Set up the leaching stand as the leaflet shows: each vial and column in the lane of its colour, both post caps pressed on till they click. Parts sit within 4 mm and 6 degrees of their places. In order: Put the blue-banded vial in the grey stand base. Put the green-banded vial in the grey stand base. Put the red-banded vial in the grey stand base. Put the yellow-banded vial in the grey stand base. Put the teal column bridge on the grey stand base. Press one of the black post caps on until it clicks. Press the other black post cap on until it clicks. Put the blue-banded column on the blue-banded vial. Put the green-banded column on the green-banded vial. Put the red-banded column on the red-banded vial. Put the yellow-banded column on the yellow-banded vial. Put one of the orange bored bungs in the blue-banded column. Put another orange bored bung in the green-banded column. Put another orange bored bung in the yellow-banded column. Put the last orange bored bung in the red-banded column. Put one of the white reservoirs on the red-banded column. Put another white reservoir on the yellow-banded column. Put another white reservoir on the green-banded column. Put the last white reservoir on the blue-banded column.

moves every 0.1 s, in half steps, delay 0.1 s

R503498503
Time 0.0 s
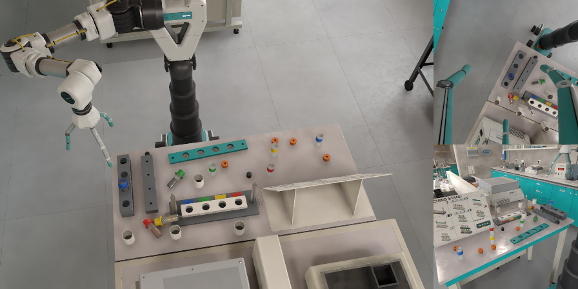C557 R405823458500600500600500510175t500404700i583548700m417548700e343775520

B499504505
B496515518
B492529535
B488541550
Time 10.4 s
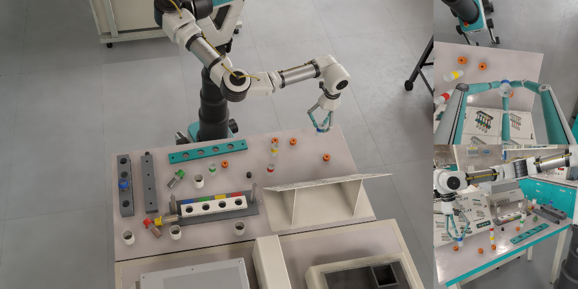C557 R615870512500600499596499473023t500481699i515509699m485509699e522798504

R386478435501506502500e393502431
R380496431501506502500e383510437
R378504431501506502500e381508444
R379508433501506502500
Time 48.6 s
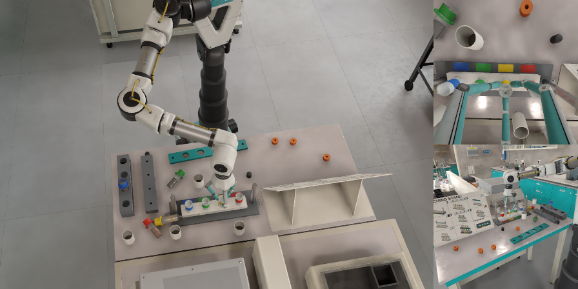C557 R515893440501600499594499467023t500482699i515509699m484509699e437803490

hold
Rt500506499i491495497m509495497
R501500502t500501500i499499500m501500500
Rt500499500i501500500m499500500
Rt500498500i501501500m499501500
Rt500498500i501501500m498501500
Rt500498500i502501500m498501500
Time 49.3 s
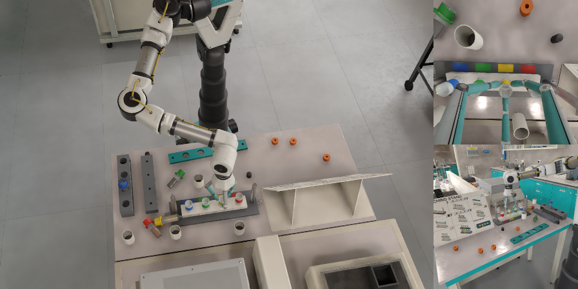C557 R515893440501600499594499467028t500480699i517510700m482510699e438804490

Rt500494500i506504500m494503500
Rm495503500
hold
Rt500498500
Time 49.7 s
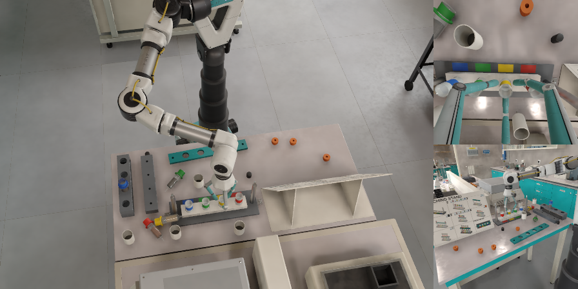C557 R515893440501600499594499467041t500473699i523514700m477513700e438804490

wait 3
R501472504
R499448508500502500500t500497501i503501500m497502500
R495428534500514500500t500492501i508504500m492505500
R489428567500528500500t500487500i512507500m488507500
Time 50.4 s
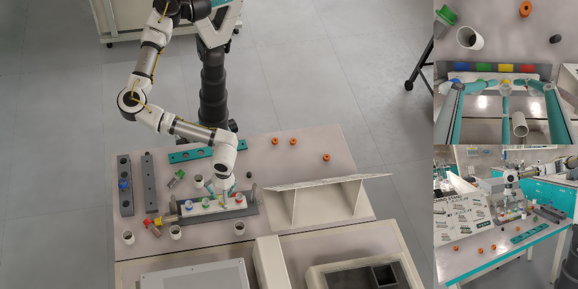C557 R515889441501600499594499466045t500471700i525515700m475514700e436801490

R480448602501544502500t500484500i514508500m486508500e439482518
R473472626501556502500t500485500i513507500m487507500e430490526
R471490638503562500500t500491500
R472498643503564500500
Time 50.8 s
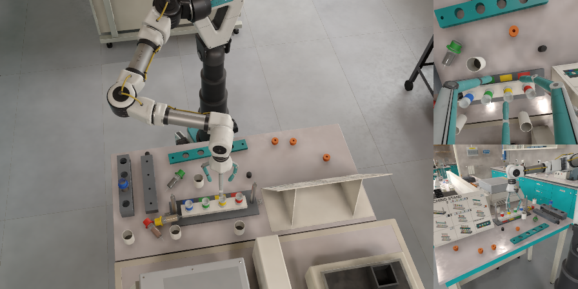C557 R511881456500600499583499444083t500452700i541524700m459524700e425799493

R471498644503564500500
R472498645501564502500i501501500
R472500645503564500500
R472504643503564500500e454508532
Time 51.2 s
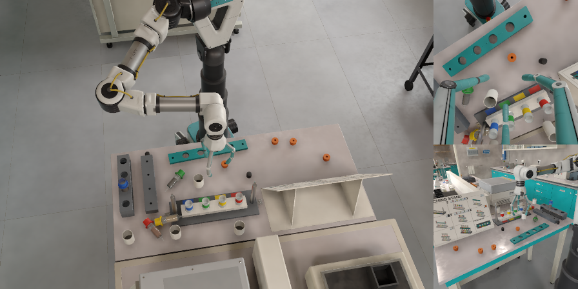C557 R506881480500600499557499418087t500450700i543525700m457525700e416801499

R475524630503560500500e461516531
R479548613501552502500e469528529
R486570578501536502500e481534524
R492574543
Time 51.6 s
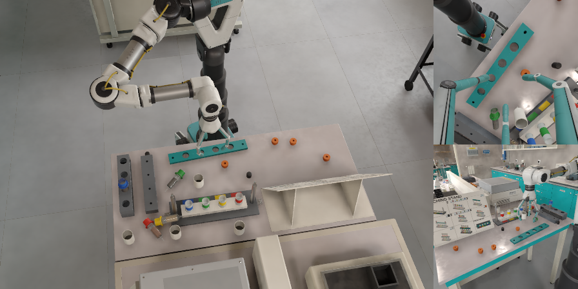C557 R502886500500600500527500404088t500450700i544525700m457525700e411806503

R499556520
hold
R500510503
hold
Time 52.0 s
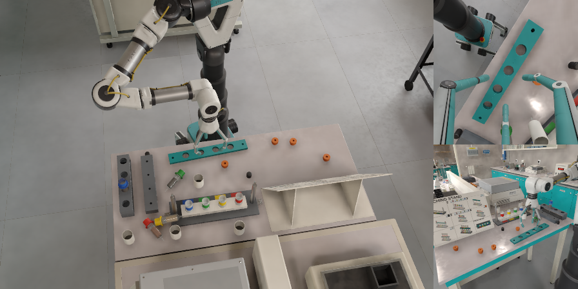C557 R501895504499600500522500402088t500450700i544525700m457525700e412809504

hold
hold
R503516503
R501534502
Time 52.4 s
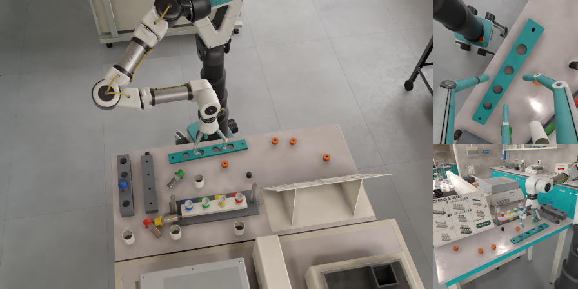C557 R501896504499600500522500402088t500450700i544525700m457525700e412809504

R500544503
R500544500
R501540504
R503536503499500498500
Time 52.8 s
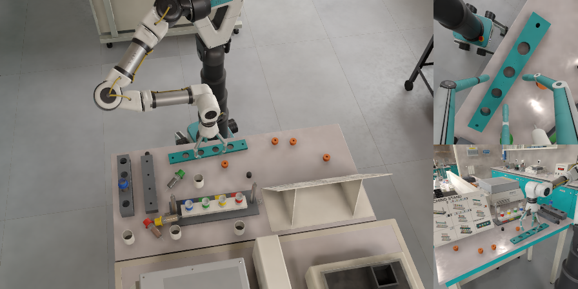C557 R501903504499600500522500403088t500450700i544525700m457525700e412812505

R501524504
R500512503
hold
Rt500503500i498499500m503499500
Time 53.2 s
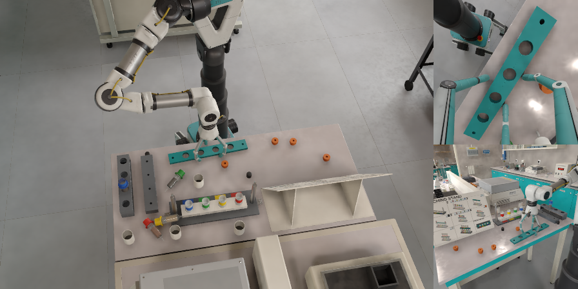C557 R501906504500600500522500403088t500450700i544525700m457525700e412814506

Rt500505500i496498500m504498500
Rt500505500m504498500
Rt500505500i496497500m504497500
Rt500505500i496497500m504497500
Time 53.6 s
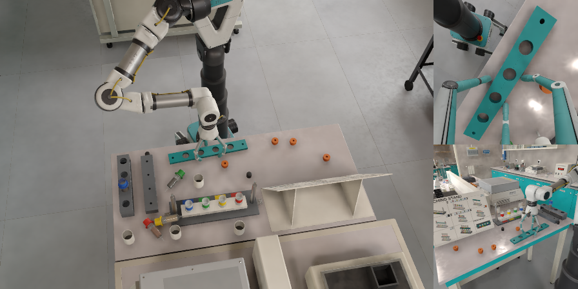C557 R501906504500600500522500403078t500456700i540523700m461522700e412814506

Rt500505500i496497500m504498500
Rt500505500i495498500m505498500
Rt500505500i495498500m505498500
Rt500505500i495498500m505497500
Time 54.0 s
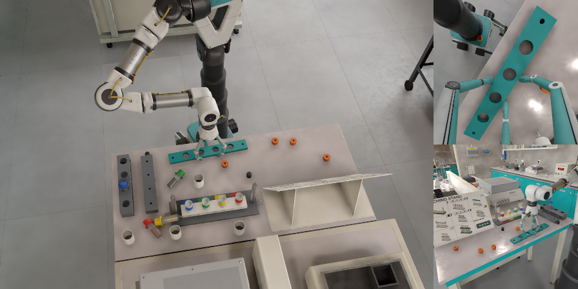C557 R501906504500600500522500403066t500461700i535520700m466520700e412814506

Rt500500499i495497500m504497500
Rm500499500
Ri496496500
Rt500500501i495496499
hold
Ri495496499
hold
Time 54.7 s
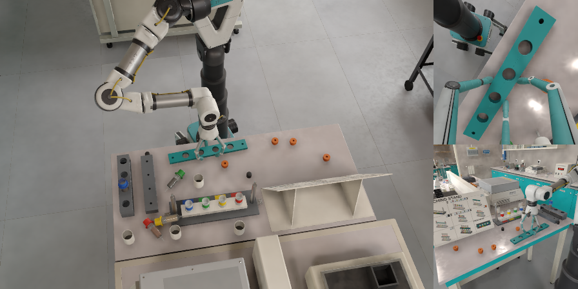C557 R501906504500600500522500402062t500459700i529518700m467519700e412814506

hold
Ri496496500
hold
Rt500506499i494496499m507496499
Rt500518496i481488494m520488495
Rt500528493i469481488m532482490
Rt500531492i469478487m529480489
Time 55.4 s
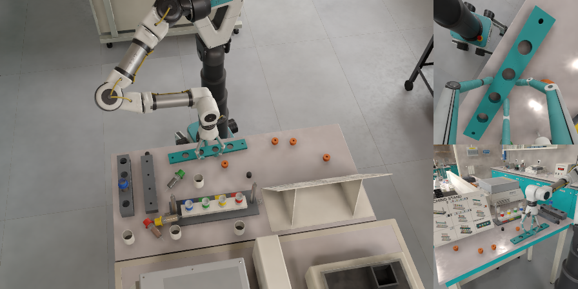C557 R501907504500600500522500402047t500462699i518517698m479517698e412814506

Rt500534491i476476489m522478491
Rt500532491i484475491m513478493
Ri486474492m512477494
Ri487473492m511476494
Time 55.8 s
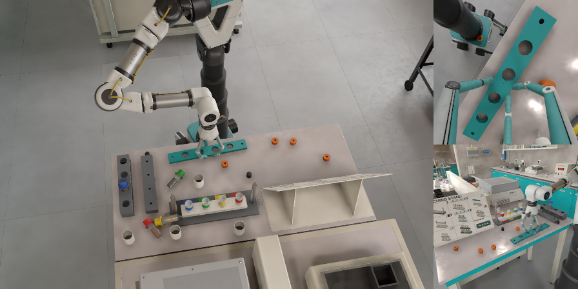C557 R501907504500600500522500403041t500461699i513516696m484515697e412814506

hold
Ri489473492m511477493
R501484502i490473492m510477493
R501460502i491472492m509477493
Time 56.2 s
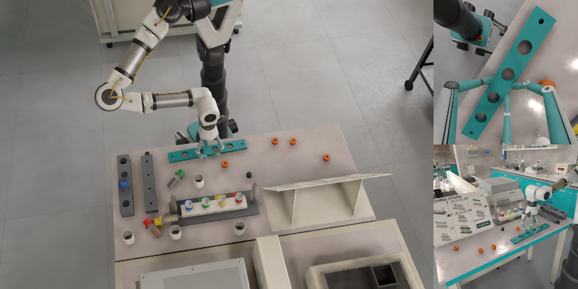C557 R501906504500600500522500403041t500459699i513514697m484513697e412814506

R503428497i492472493m508477494
R504396489
R505382469i493472492m506478494e490440482
R506384439501502502500i494472492m505478494
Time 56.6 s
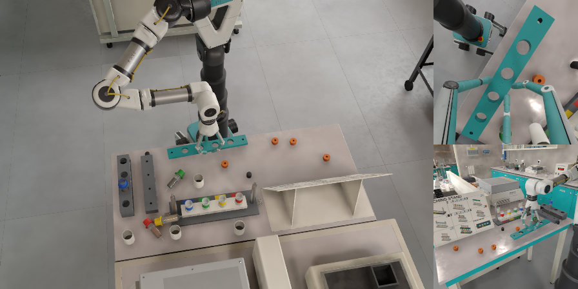C557 R501892502500600499522499402041t500458699i514513697m484512697e411808504

R508400411i494473493m504477495
R511414390503504500500
R513426380
R514430375
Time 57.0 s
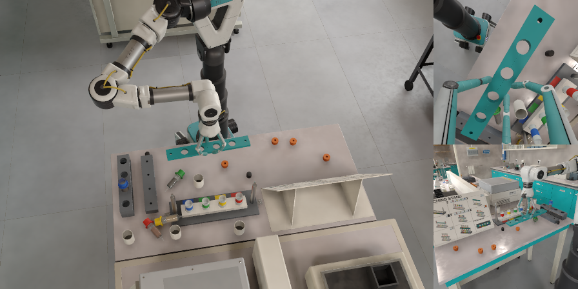C557 R503878485500600501520501402041t500458699i514512697m483512697e413800500

R512434373500502500500
R512434373498504501500
R512434373e541472470
R512434373498504501500e551470467
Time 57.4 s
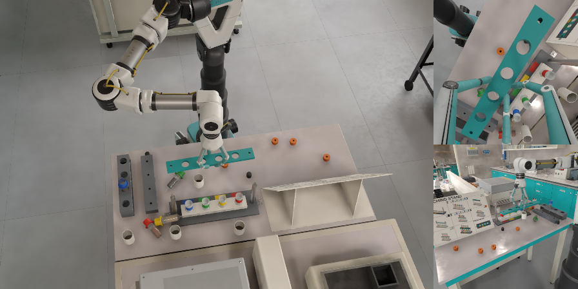C557 R504868463500600501519501402041t500458699i514512697m483512697e419796495

R512434373
R512434373500502500500
R511454390500502500500
R507490420
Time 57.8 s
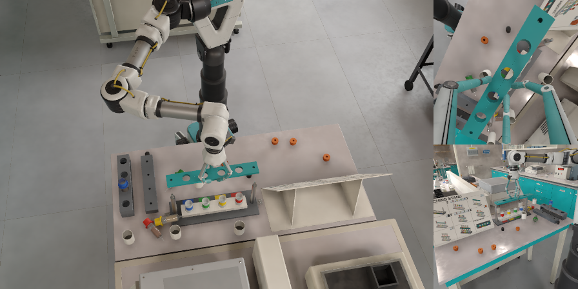C557 R506858442500600502518502402041t500458699i514512697m483512697e429792490

R506514452
R503518479
hold
hold
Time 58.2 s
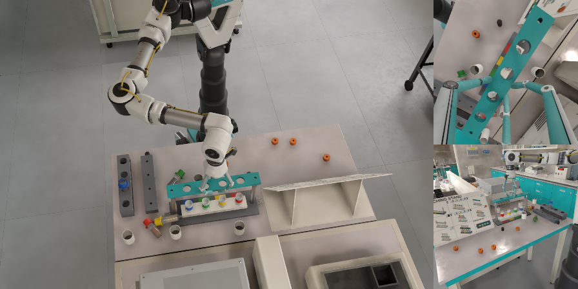C557 R507861436500600502517502402041t500458699i514512697m483512697e433793489

hold
hold
hold
R501500502
R503504500497502500500
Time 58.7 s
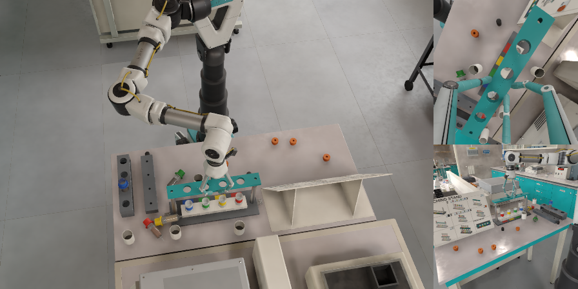C557 R507861435500600501517501402041t500458699i514512697m483512697e433793489

R503508500
R501510502
R501510502
R500510503t500537491m503477495
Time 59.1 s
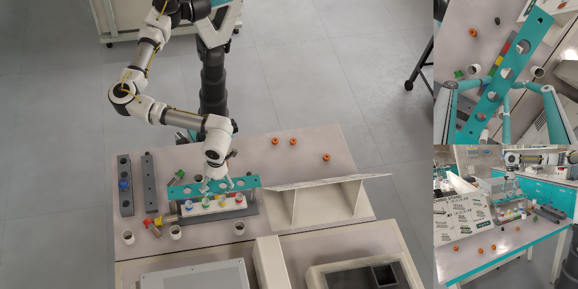C557 R507863435500600500516500401041t500458699i514512697m483512697e433794489

R501510504
R501512504
R501512504
R501512504
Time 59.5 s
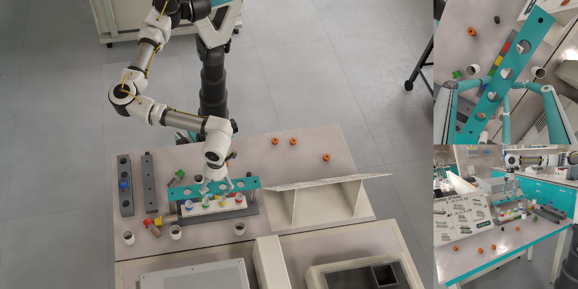C557 R507866435500600500516500401042t500458699i514512697m483512697e433795489

R503510503
R501510502
R500510503
R500510503
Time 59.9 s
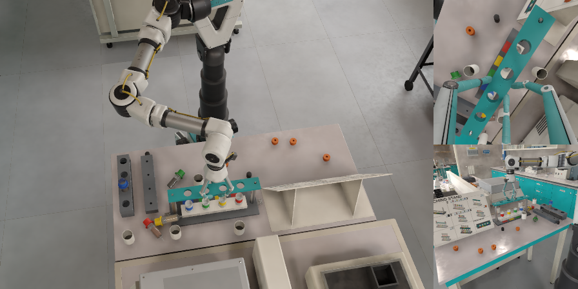C557 R507868435500600500517500401042t500458699i514512697m483512697e433796489

R500508503
R501504504
hold
R501500504
hold
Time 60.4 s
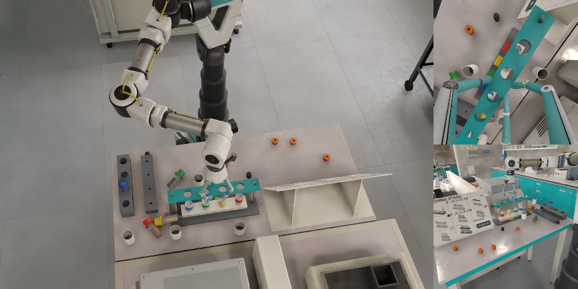C557 R507869435500600500517500401042t500458699i514512697m483512697e433797489

hold
R500496503
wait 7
Rt500534492i491481494m507485496
Rt500516498i496492498m503493499
Rt500499500i501500500m499500500
Rt500498500
Rt500498500i502500500m498500500
Rt500499500i502500500m497500500
Rt500497500i504501500m495501500
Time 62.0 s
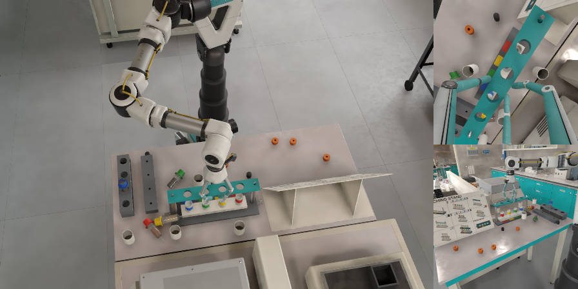C557 R507869435500600500516500401046t500455699i515514697m482514698e433796489

Rt500490500i518507501m482508501
Rt500487500i528512501m475512501
Rt500492500i522509501m482509501
Rt500499501i511504501
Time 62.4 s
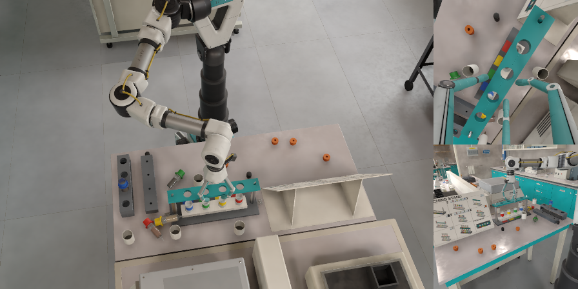C557 R507869435500600500516500401084t500443699i537523699m461523699e433796489

Rt500503501
Rt500504500
Rt500504499
Rt500505500
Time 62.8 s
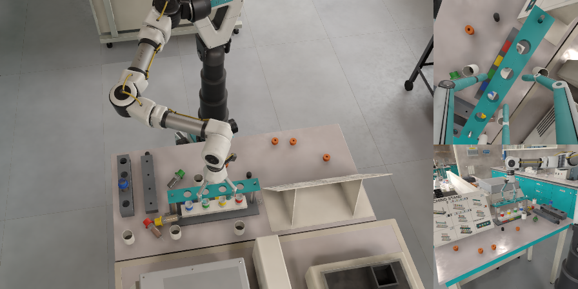C557 R507869435500600500516500401089t500446700i543525699m458525699e433796489

hold
hold
Rt500501500
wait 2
R503478503
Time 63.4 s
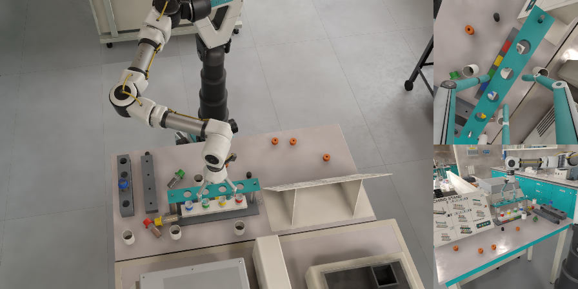C557 R507869435500600500516500401086t500451700i543525699m458525699e433796489

R505458506500498500500t500503500i498498500m502498501
R521438524499494498500t500508500i493496500m507496501
R539434546500486500500t500512500i490494500m510494500
R560452570500480500500t500512500i490494500m511494500
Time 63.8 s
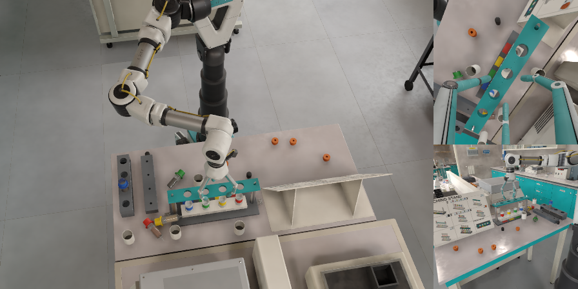C557 R509861438500600500519500402071t500459700i536521699m464521700e433794489

R576480588500474500500t500512500i490494500m511494500
R586502597500470500500t500512500i490494500m510494500
R589512603500468500500t500505499i495497499m505497499e539512490
R590516605501468502500t500513497i484491496m516491496
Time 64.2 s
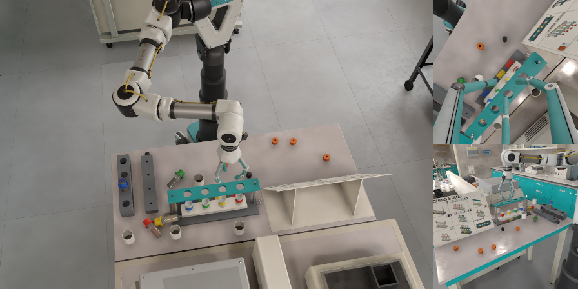C557 R523860452500600500535499406043t500473700i525514699m476514699e438795487

R589520603501470502500t500502500i497499500m502499500
R583536597500470500500t500508498i491495498m509495498
R578554591502472499500t500495501i505503502m494503502
R565580576502476499500
